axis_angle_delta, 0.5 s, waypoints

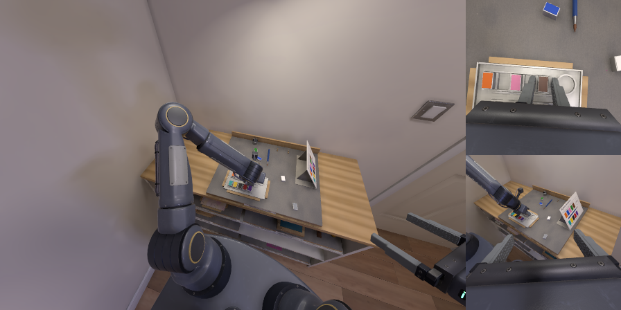R 291 -251 347, 59 64 -50, 73 -68 0, 110. L 476 129 44, 47 6 -88, 14 -99 0, 28. Base. Camera 42 33 714, 60 28 -75, 43 -90 0

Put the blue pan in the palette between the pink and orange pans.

right position: 0.0 0.0 0.0
left position: 4.0 0.8 4.0; rotation: 0.10 -0.58 -0.81 0.1; gripper: 4.3
base: 0.0 0.0 0.0
